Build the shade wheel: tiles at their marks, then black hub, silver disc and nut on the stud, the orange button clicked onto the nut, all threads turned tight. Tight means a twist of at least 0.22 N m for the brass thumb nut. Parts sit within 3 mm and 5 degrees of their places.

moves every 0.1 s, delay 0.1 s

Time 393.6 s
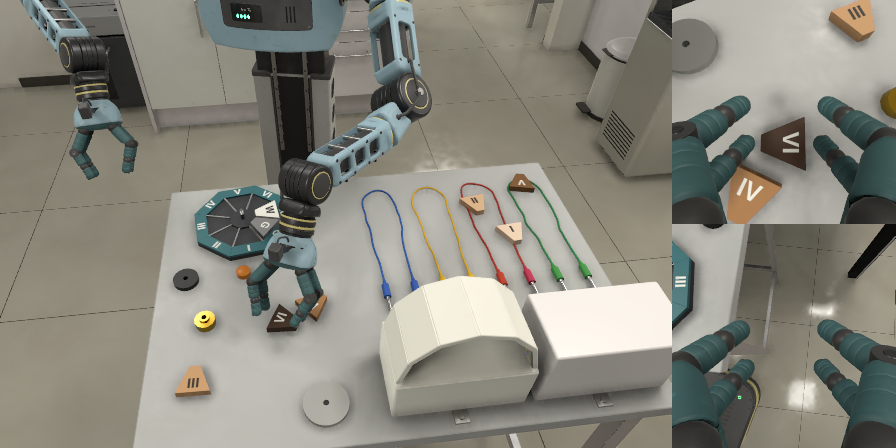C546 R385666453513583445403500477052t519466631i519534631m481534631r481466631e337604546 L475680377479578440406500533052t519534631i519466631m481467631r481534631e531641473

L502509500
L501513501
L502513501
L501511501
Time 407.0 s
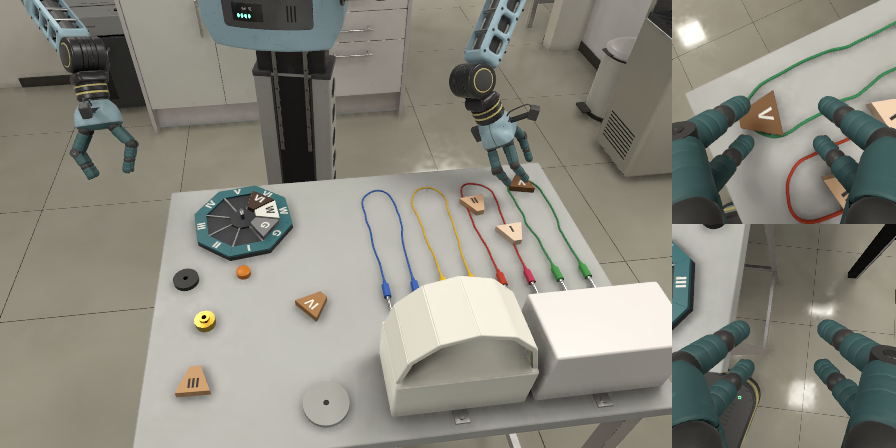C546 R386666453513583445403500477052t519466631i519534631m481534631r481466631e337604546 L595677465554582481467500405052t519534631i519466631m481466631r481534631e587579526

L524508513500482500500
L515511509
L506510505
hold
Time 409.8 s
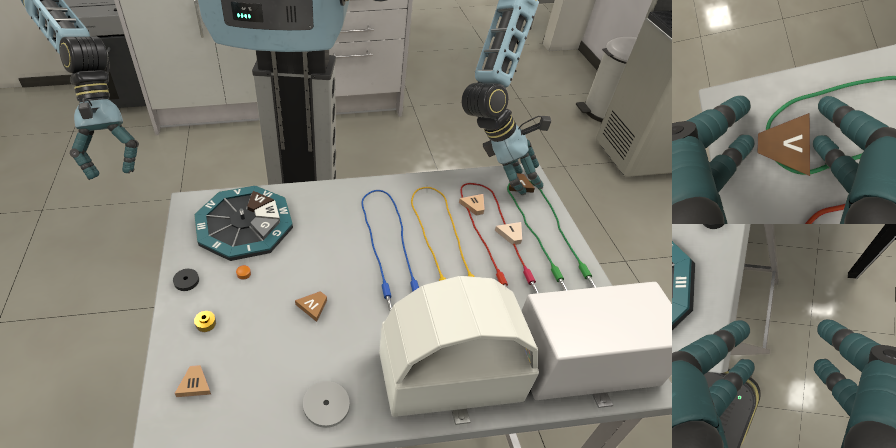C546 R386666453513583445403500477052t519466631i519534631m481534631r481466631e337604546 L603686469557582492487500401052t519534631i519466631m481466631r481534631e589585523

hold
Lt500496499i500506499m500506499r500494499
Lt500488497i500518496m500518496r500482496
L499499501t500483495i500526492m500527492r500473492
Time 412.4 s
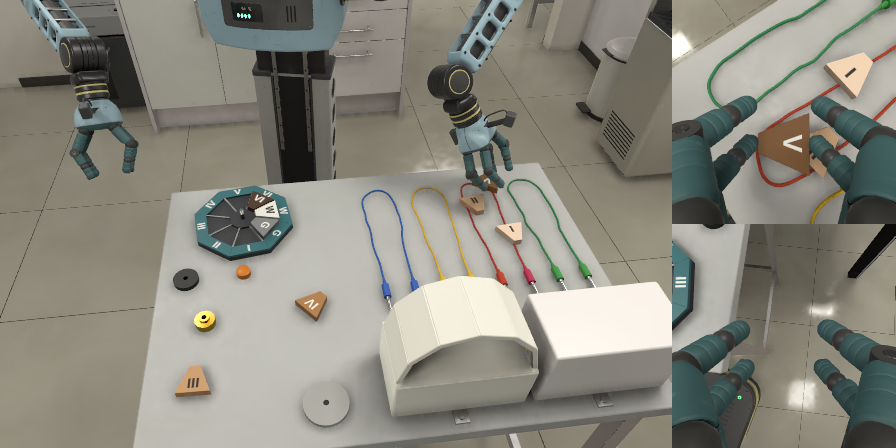C546 R386666453513583445403500477052t519466631i519534631m481534631r481466631e337604546 L579676458549582470448500415041t519529631i519471631m481470631r481529631e589585522

L448499479500526500500r500496500
L448500482500526501500m500505499
L448500483499527501500
L448499484499527501500
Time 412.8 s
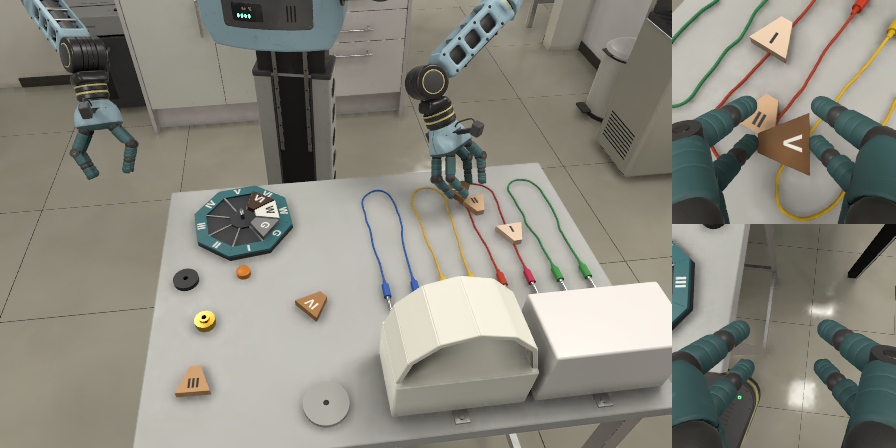C546 R386666453513583445403500477052t519466631i519534631m481534631r481466631e337604546 L562676450539582458425501434041t519529631i519471631m481470632r481529631e590593518

L448499486499527500500
L448499487499527500500r500495499
L448499488499527500500
L448499490500527501500
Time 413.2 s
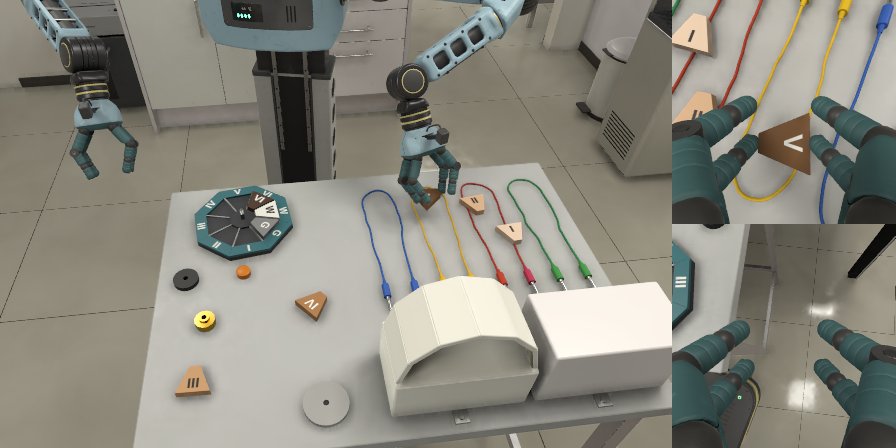C546 R385666453513583445403500477052t519466631i519534631m481534631r481466631e337604546 L545676445524582448409501458041t519529631i519471631m481471631r481530631e590603514

L448499491500526501500
L448499493500526501500m500505499r500495499
L449500495499526501500
L449500497499527500500
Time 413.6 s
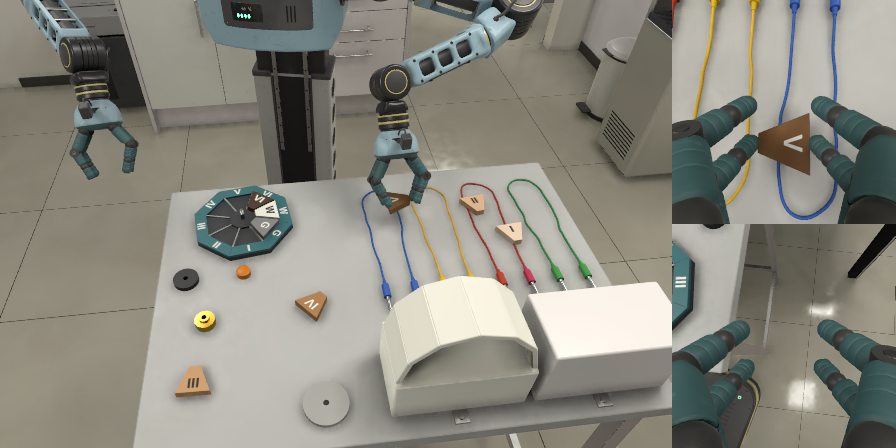C546 R385666453513583445403500477052t519466631i519534631m481534631r481466631e337604546 L528676441508582443401500486041t519529631i519471631m481471631r481529631e588613510

L449500498499527500500
L448499499500527500500
L448499500500527501500r500494499
L448499502500527501500
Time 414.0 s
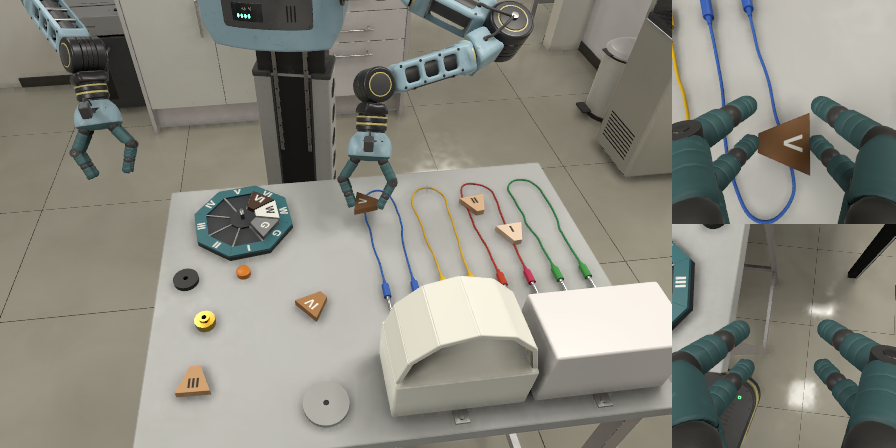C546 R385666453513583445403500477052t519466631i519534631m481534631r481466631e337604546 L511676440492582443401501515041t519529631i519471631m481471631r481529631e584623506

L448499503500527501500
L448499506500527501500m500505498
L448499507500527501500
L448499509500526500500
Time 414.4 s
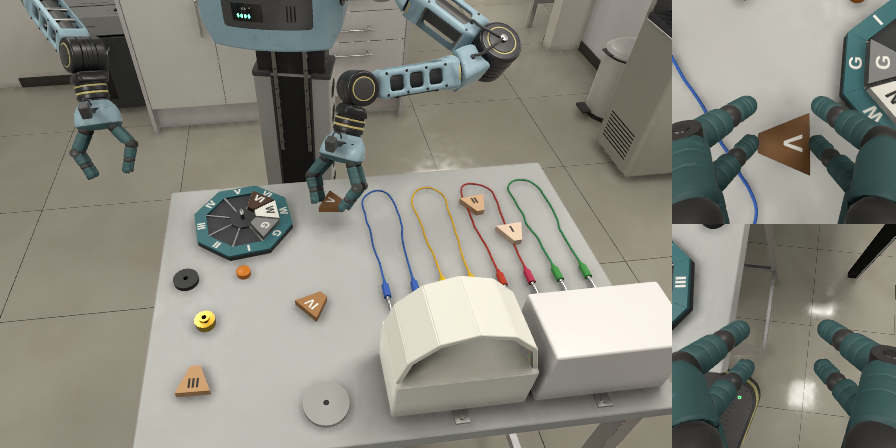C546 R385666453513583445403500477052t519466631i519534631m481534631r481466631e337604546 L494676441475582448410500544041t519529631i519471631m481471631r481529631e578631500

L448499510500526500500
L448499511499527500500
L448499512500527501500m500505500
L448499514500527501500
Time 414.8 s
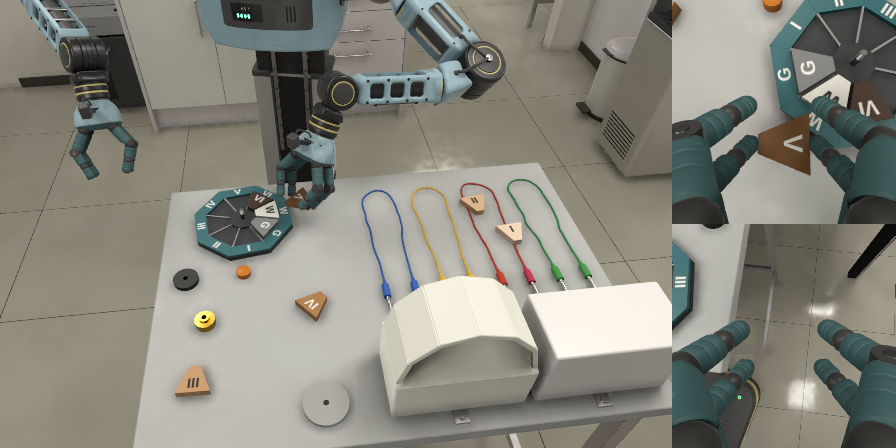C546 R385666453513583445403500477052t519466631i519534631m481534631r481466631e337604546 L477676444462582458426501568041t519529631i519471631m481471630r481529631e570638494

L449499514500527501500m500506500
L448499515500527501500
L449500514500526501500r500494498
L451501514500525501500
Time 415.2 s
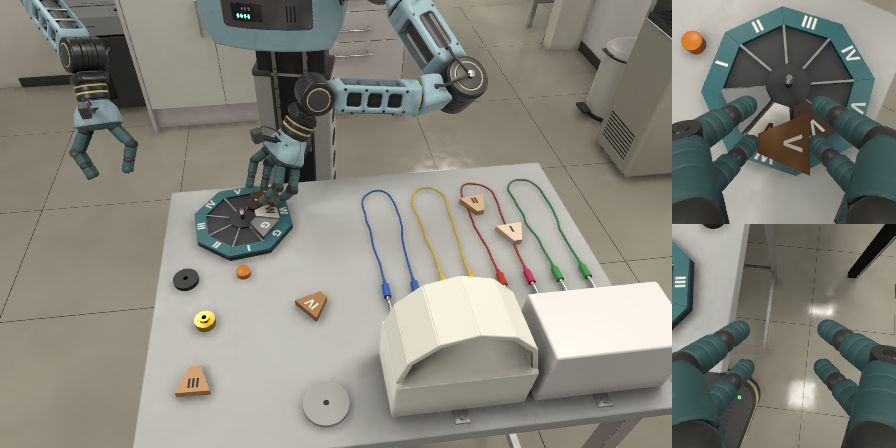C546 R385666453513583445403500477052t519466631i519534631m481534631r481466631e337604546 L460676448451582471450500586041t519529631i519471631m481471631r481529631e560641487

L457503512500522500500
L471507509500515500500r500494499
L485510505
L495508503
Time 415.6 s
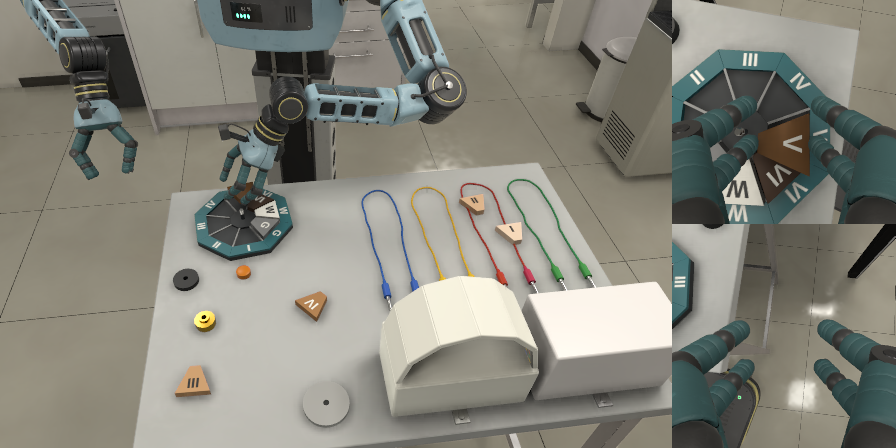C546 R385666453513583445403500477052t519466631i519534631m481534631r481466631e337604546 L446678452445582484472500596041t519529631i519471631m481471631r481529631e549643481

hold
hold
Lm500507499r500493500
hold
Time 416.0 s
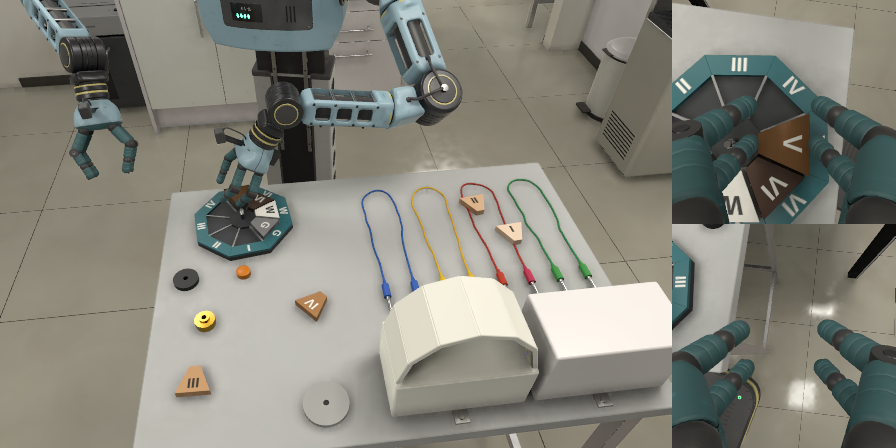C546 R385666453513583445403500477052t519466631i519534631m481534631r481466631e337604546 L444680452445582486475500597041t519529631i519471631m481471631r481529631e548644481

hold
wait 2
L502499501
hold
hold
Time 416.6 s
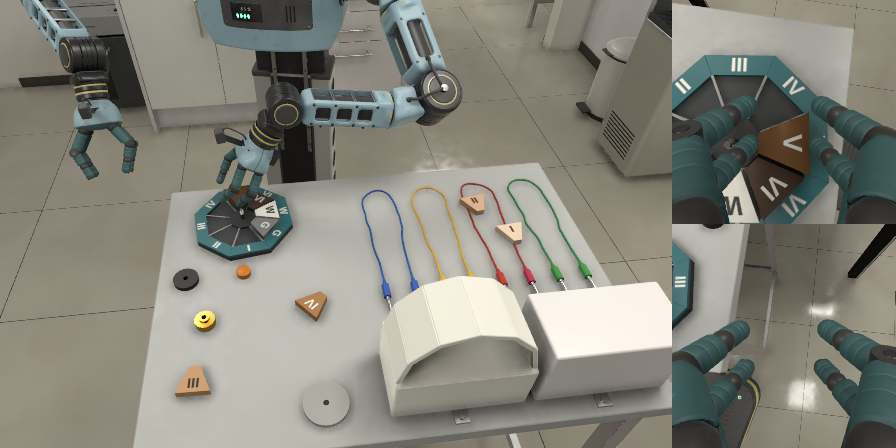C546 R385666453513583445403500477052t519466631i519534631m481534631r481466631e337604546 L444680452445582486475500597041t519529631i519471631m481471631r481529632e548644481

Lr500493498
hold
hold
Lm500507498
L501501500
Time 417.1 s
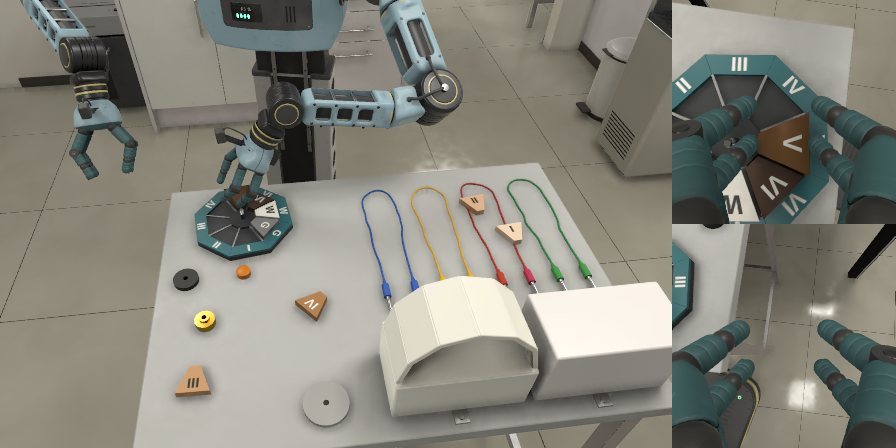C546 R385666453513583445403500477052t519466631i519534631m481534631r481466631e337604546 L444680452445582486475500597041t519529631i519471631m481471631r481529631e548644481

L502503500
L502506501
L502508501m500508499
L501508501
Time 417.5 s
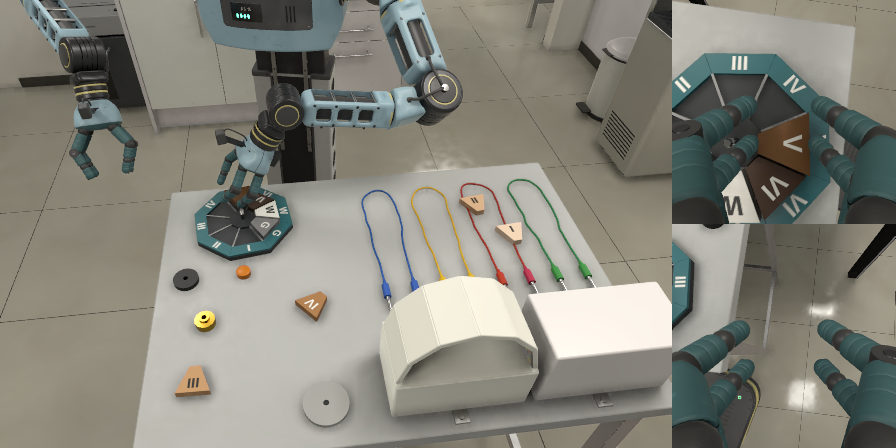C546 R385666453513583445403500477052t519466631i519534631m481534631r481466631e337604546 L444681452445582486475500597041t519529631i519471631m481471631r481529631e548644481

L501507501
hold
L501502501
hold
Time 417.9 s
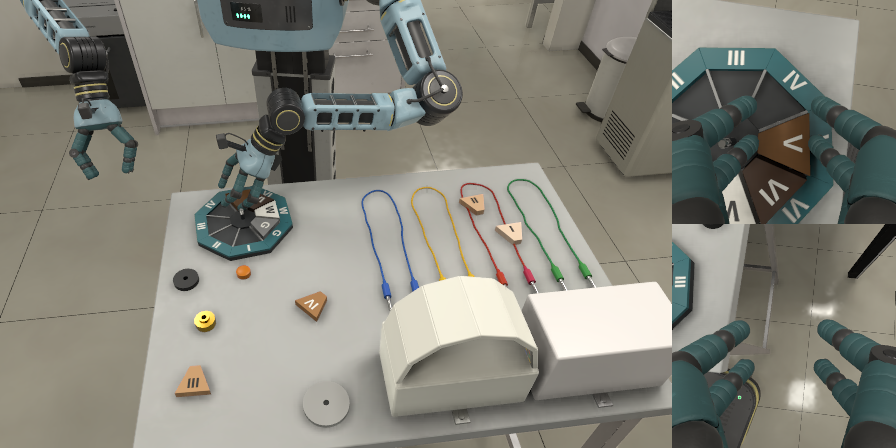C546 R385666453513583445403500477052t519466631i519534631m481534631r481466631e337604546 L445683452445582486475500597041t519529631i519471631m481471631r481529631e548645482

hold
Lt500505500i500495500m500502499r500499499
Lm500501499r500500499
Lm500500499r500500499
Lt500502500m500499500r500500499
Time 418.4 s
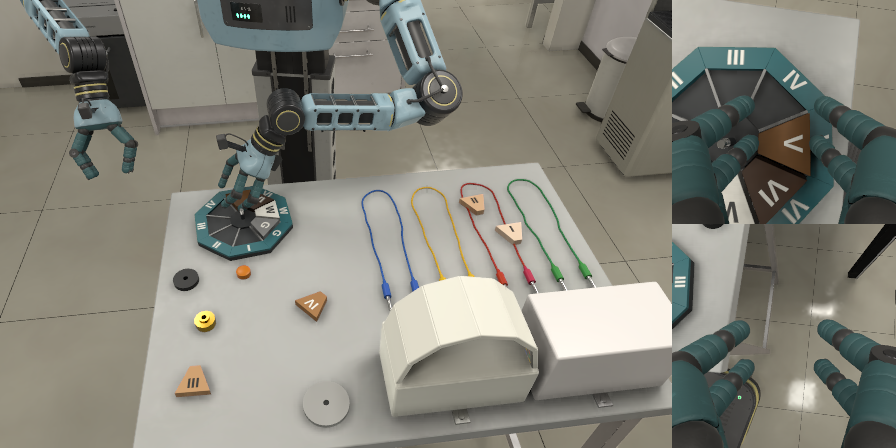C546 R385666453513583445403500477052t519466631i519534631m481534631r481466631e337604546 L445683452445582486475500597048t519532631i519468631m481471631r481530631e548645482

Lm500499500r500501500
Li500499500m500498500
Lr500502501
L501498501m500497501r500503501
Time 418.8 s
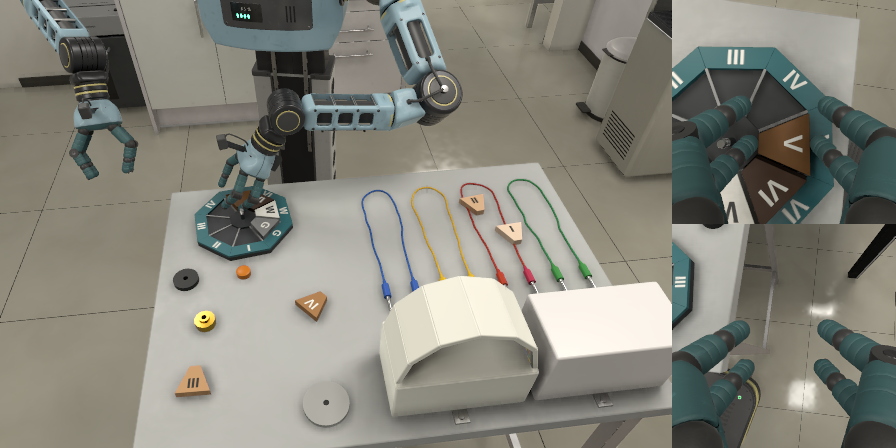C546 R385666453513583445403500477052t519466631i519534631m481534631r481466631e337604546 L445683452445582486475500597051t519534631i519467631m481469630r481531630e548645482

L501495501
L501487501
L501480500m500499500
L504474496500497501500
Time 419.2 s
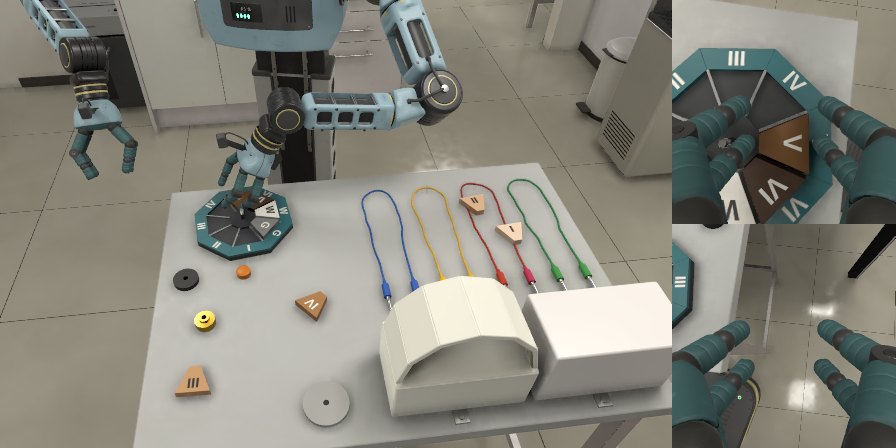C546 R385666453513583445403500477052t519466631i519534631m481534631r481466631e337604546 L445682452445582486475500597052t519534631i519466631m481466631r481534631e548644481

L507473492500492501500
L512478485499485501500
R501499501 L516484480499480500500
L518491477500476500500
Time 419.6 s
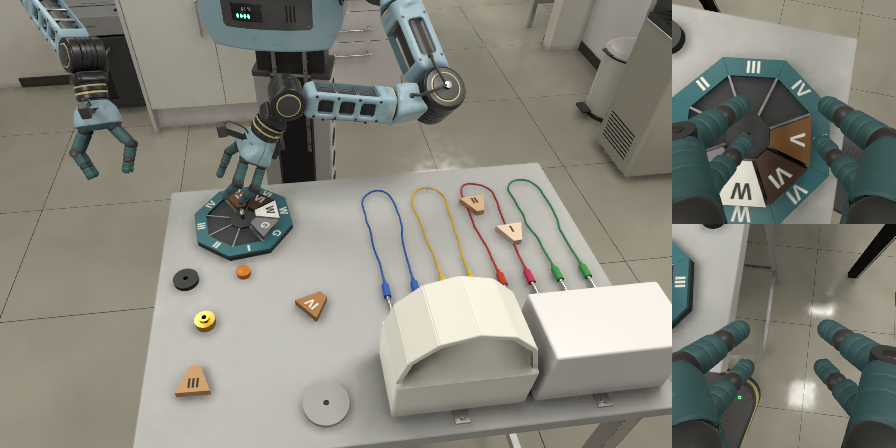C546 R385666453514583445403500477052t519466631i519534631m481534631r481466631e337604546 L446674450445582482468500595052t519534631i519466631m481466631r481534631e549642480

L519495476500475500500
L519498475499474501500
L520499475499474501500
L520499475499474501500
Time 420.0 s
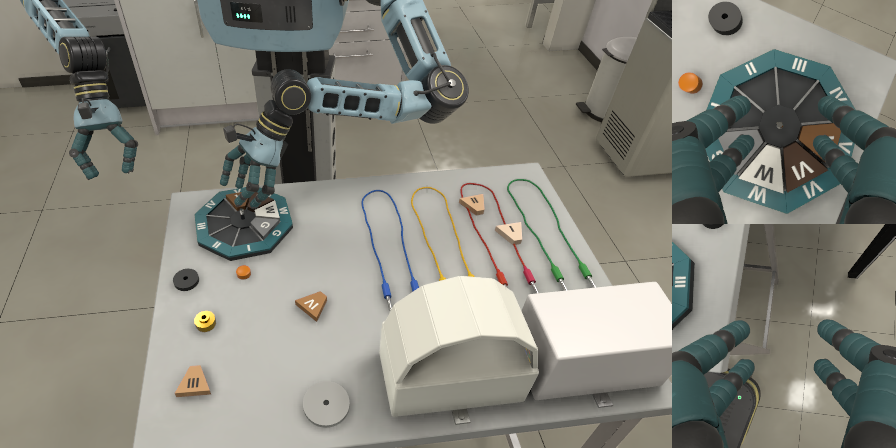C546 R385666453513583445403500477052t519466631i519534631m481534631r481466631e337604546 L452672442452582468444500583052t519534631i519466631m481466631r481534631e550642481

L520499475499474500500
L519500474499475500500
L519500474499475500500
L519499474499474500500
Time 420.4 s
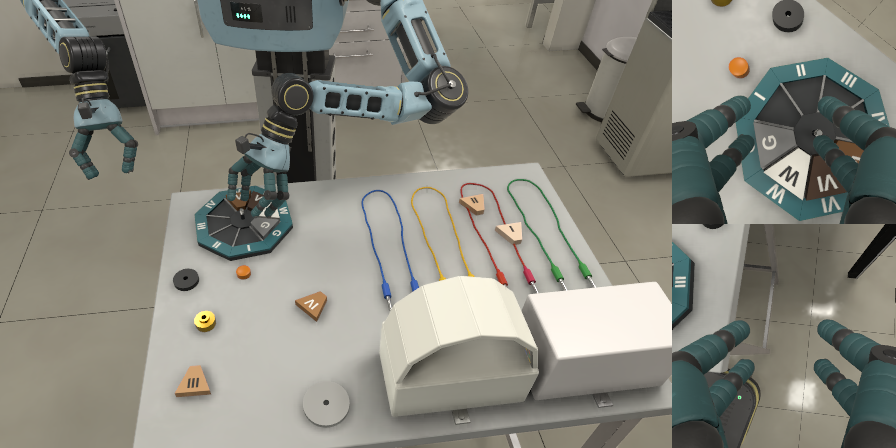C546 R385666453513583445403500477052t519466631i519534631m481534631r481466631e337604546 L458672433462581455423500564052t519534631i519466631m481466631r481534631e550643481

L519499475499474500500
L519499475499474500500
L519499475499474500500
L519499474499474500500e489496491
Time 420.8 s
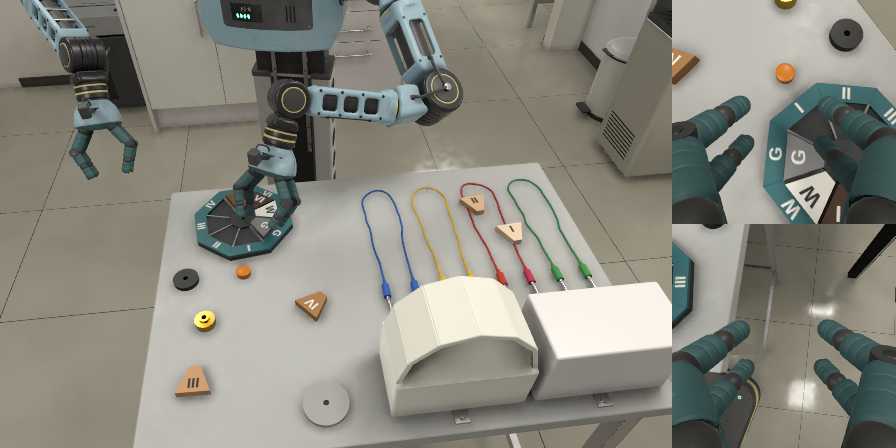C546 R385666453513583445403500477052t519466631i519534631m481534631r481466631e337604546 L464672424476581446408500540052t519534631i519466631m481466631r481534631e547644480

L519499474499474500500e491488486
L518499474499475500500e493481482
L519499474499475500500e493477480
L519500474499474500500e491475480
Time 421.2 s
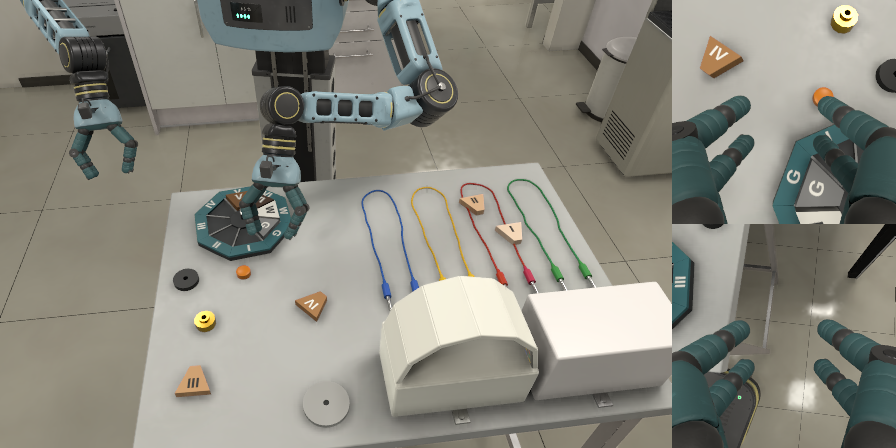C546 R385666453513583445403500477052t519466631i519534631m481534631r481466631e337604546 L470672416492580441401500513052t519534631i519466631m481466631r481534631e544641477

L519499474499474500500e489474480
L519499474499474500500e487474481
L519499474499475500500e485474482
L519499473499475499500e482474483
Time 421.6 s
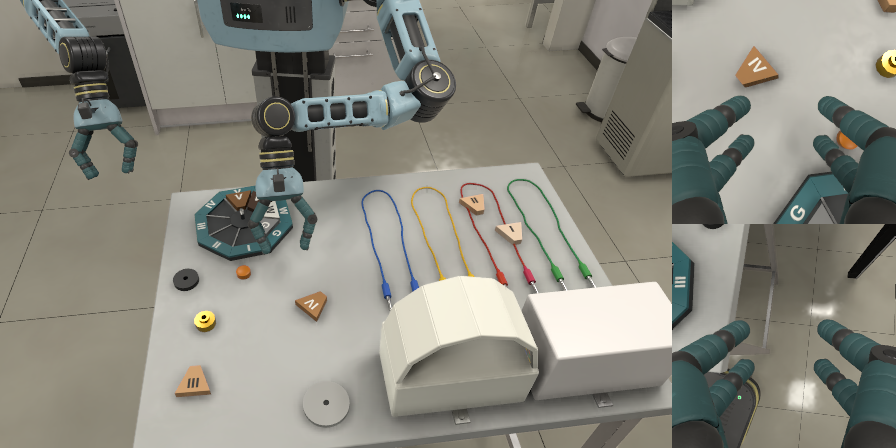C546 R385666453513583445403500477052t519466631i519534631m481534631r481466631e337604546 L476672407509580441401500484052t519534631i519466631m481466631r481534631e541633470

L519499473499474499500e480473484
L519498473499474500500e477477486
L519499473499474500500
L520501473499475500500
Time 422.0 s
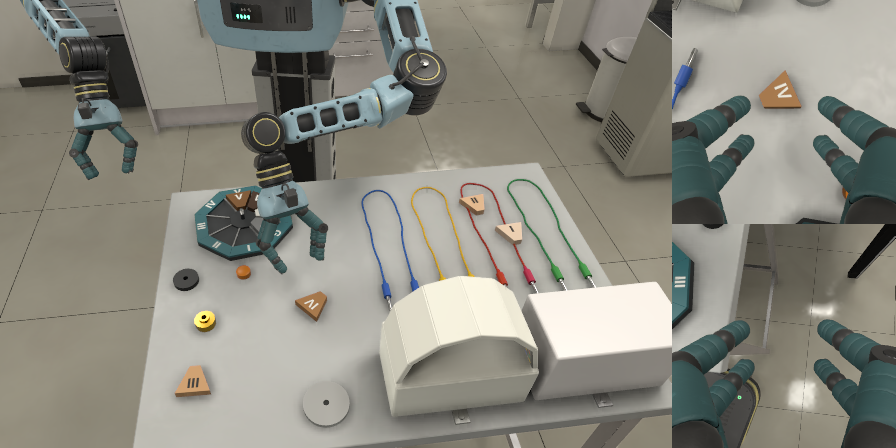C546 R385666453513583445403500477052t519466631i519534631m481534631r481466631e337604546 L482672398526579445410500457052t519534631i519466631m481466631r481534631e535625465

L519504475499476499500e468488493
L517509478499479500500
L513514482499483500500
L509519489499489500500
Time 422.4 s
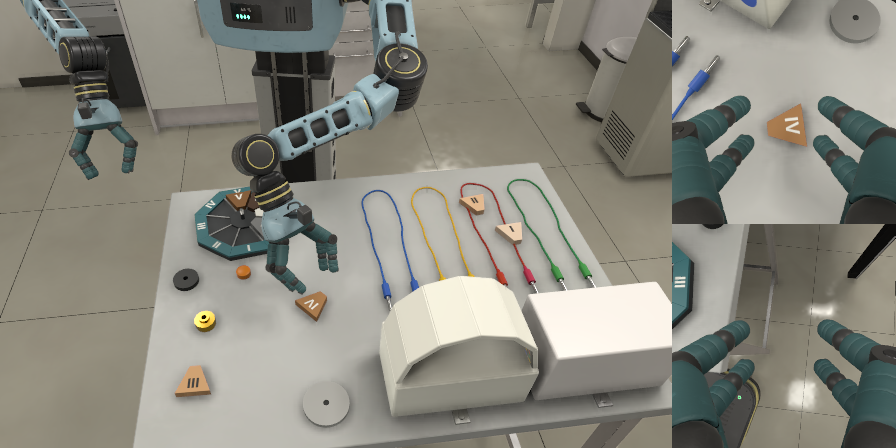C546 R385666453513583445403500477052t519466631i519534631m481534631r481466631e337604546 L489673390541579454424500434052t519534631i519466631m481466631r481534631e526621463

L505522496
L502517500
hold
hold
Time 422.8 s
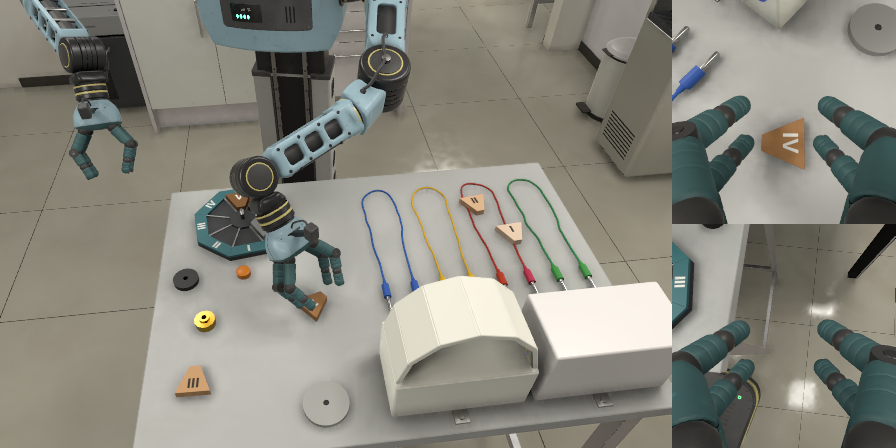C546 R385666453513583445403500477052t519466631i519534631m481534631r481466631e337604546 L491680387545579458431500427052t519534631i519466631m481466631r481534631e520623463

hold
hold
L501504501
L502508501
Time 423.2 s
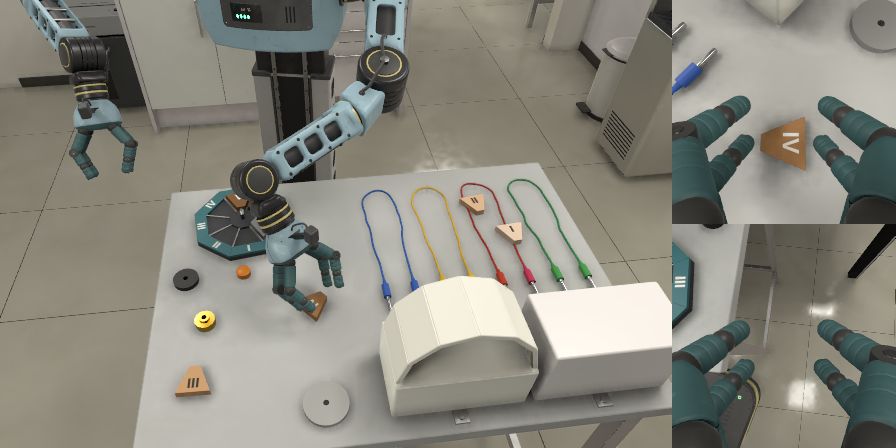C546 R385666453513583445403500477052t519466631i519534631m481534631r481466631e337604546 L490681387545579457431500427052t519534631i519466631m481466631r481534631e520623463

L502512501
L502513502
L501511502
L501508501
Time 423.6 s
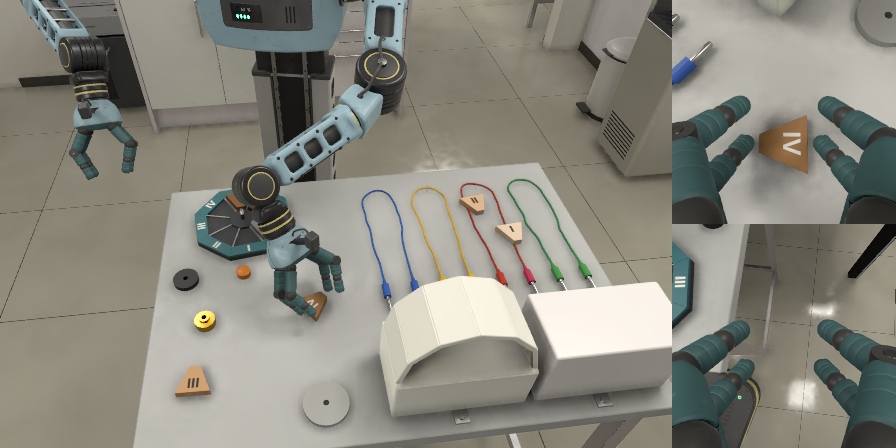C546 R385666453513583445403500477052t519466631i519534631m481534631r481466631e337604546 L491684387545579457431500427052t519534631i519466631m481466631r481534631e519624464

L501505501
hold
hold
hold
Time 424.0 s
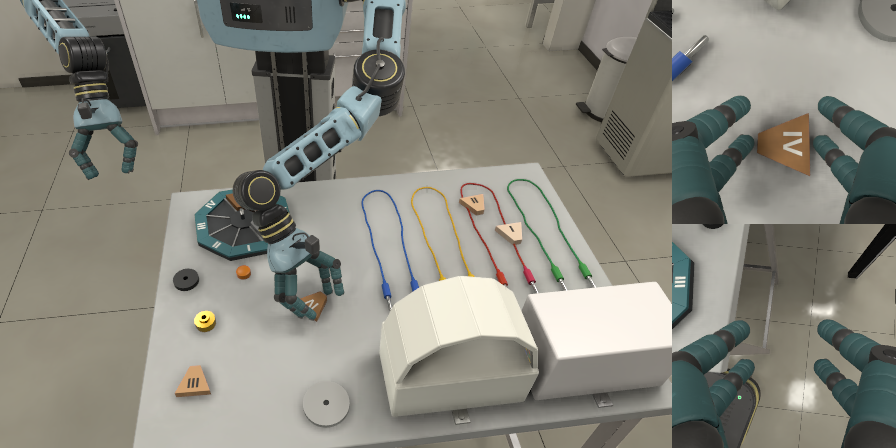C546 R385666453513583445403500477052t519466631i519534631m481534631r481466631e337604546 L491686387545579457431500427052t519534631i519466631m481466631r481534631e518625464

hold
Lt500497500i500503500m500504500r500496500
Lt500489498i500516497m500517497r500483497
Lt500497499i500505499m500505499r500495499
Lt500489497i500517496m500518495r500482495
L501497501t500502501i500496501m500500501r500499500
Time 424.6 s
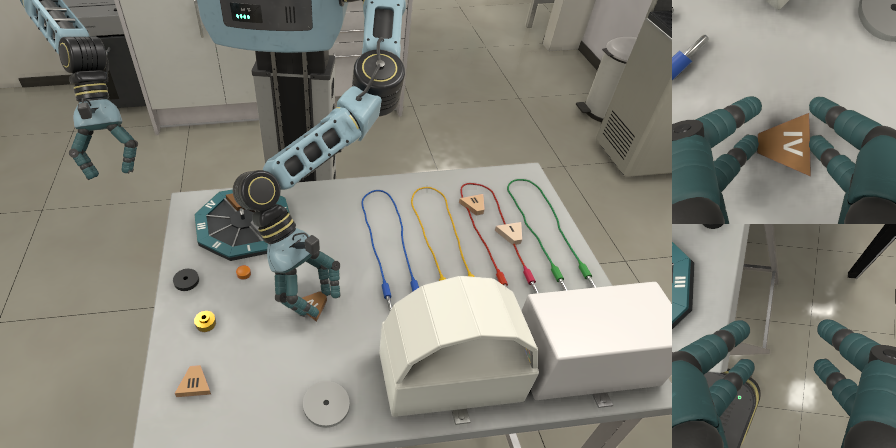C546 R385666453513583445403500477052t519466631i519534631m481534631r481466631e337604546 L491686387545579457431500428037t519528630i519475630m481471631r481529631e518625464

L501493501i500495502m500500501r500500501
L501488501
L502483501
L502484501m500502500
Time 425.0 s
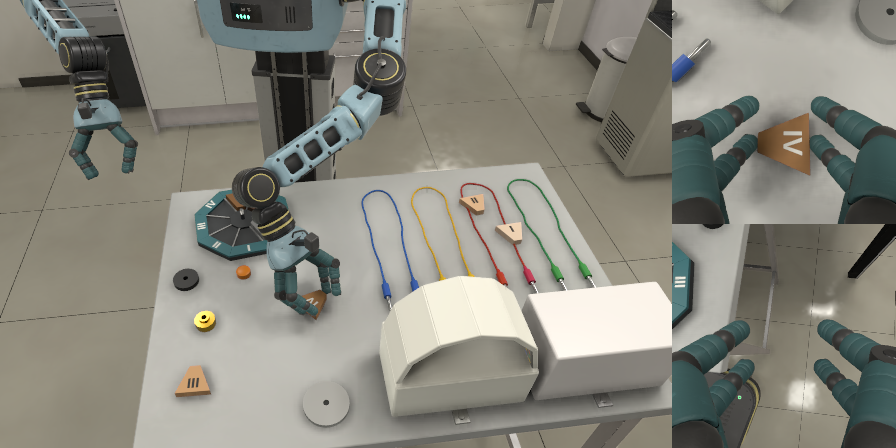C546 R385666453514583445403500477052t519466631i519534631m481534631r481466631e337604546 L490684387545579457431500428040t519529631i519472631m481470632r481530632e519625464

L502489501i500499500
L501494501m500502499r500498499
Lm500502499
Lm500503499r500497499
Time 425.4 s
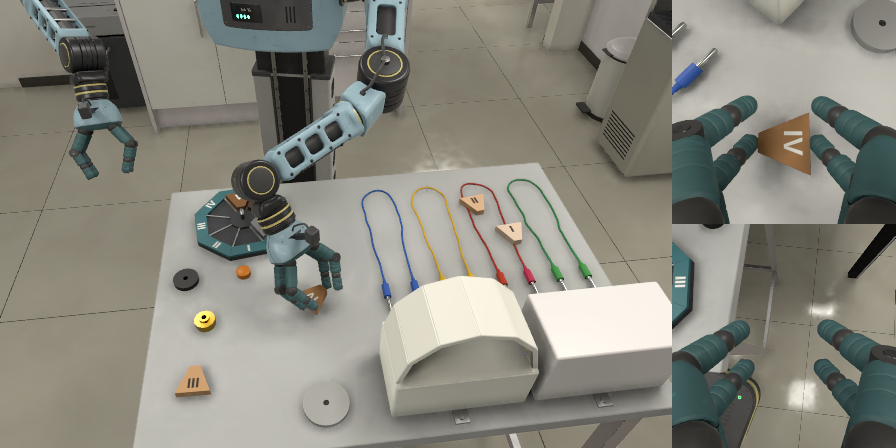C546 R385666453513583445403500477052t519466631i519534631m481534631r481466631e337604546 L491681387545579457431500427041t519529631i519471631m481470631r481530631e520623463

hold
hold
L501490502
L500482502500501500500
L496476507500504500500r500497500
